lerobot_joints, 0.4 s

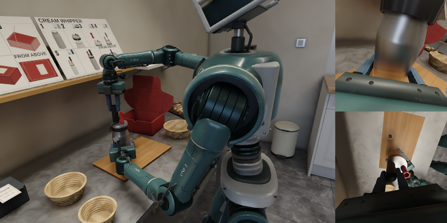R joints 99 24 -96 75 -81 90 137, 541 -118 270, -1 -1 -100, -100 -7 1, 27. L joints 19 -1 -35 69 -84 26 -88, 527 -123 82, 51 -85 -10, -86 -51 1, 77. Torso joints 477. Base. Camera 25 696 598, 29 -89 -35, -95 -30 -3
{"right_j1.pos": 99.2, "right_j2.pos": 24.0, "right_j3.pos": -96.2, "right_j4.pos": 75.5, "right_j5.pos": -81.2, "right_j6.pos": 90.2, "right_j7.pos": 137.0, "right_grip.pos": 25, "left_j1.pos": 19.4, "left_j2.pos": -1.0, "left_j3.pos": -34.8, "left_j4.pos": 68.8, "left_j5.pos": -83.7, "left_j6.pos": 26.3, "left_j7.pos": -88.1, "left_grip.pos": 70, "t1.pos": 477.1, "forward.pos": 0.0, "left.pos": 0.0, "turn_left.pos": 0.0}

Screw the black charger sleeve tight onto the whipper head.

{"right_j1.pos": 99.7, "right_j2.pos": 24.3, "right_j3.pos": -97.0, "right_j4.pos": 75.9, "right_j5.pos": -80.7, "right_j6.pos": 89.4, "right_j7.pos": 161.2, "right_grip.pos": 14, "left_j1.pos": 19.1, "left_j2.pos": -1.1, "left_j3.pos": -34.8, "left_j4.pos": 69.2, "left_j5.pos": -83.9, "left_j6.pos": 25.7, "left_j7.pos": -87.7, "left_grip.pos": 58, "t1.pos": 477.2, "forward.pos": -0.3, "left.pos": -0.1, "turn_left.pos": 0.0}
